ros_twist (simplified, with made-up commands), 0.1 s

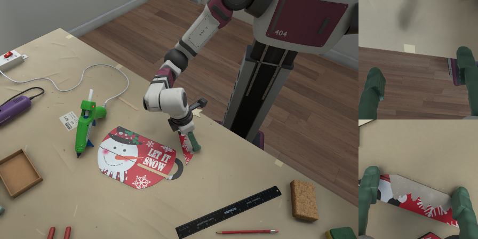R 366 -250 17, -18 27 -95, 82 58 1, 100. L 531 385 102, 0 0 -100, 0 -100 0, 100. Camera 850 -211 710, -61 -10 -79, -25 97 6

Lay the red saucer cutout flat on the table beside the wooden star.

right_twist: {linear: {x: -0.083, y: -0.074, z: -0.001}, angular: {x: -0.13, y: -0.19, z: 0.28}}
right_gripper: {position: 0.100}
left_twist: {linear: {x: 0.000, y: 0.000, z: 0.000}, angular: {x: 0.00, y: 0.00, z: 0.00}}
left_gripper: {position: 0.100}
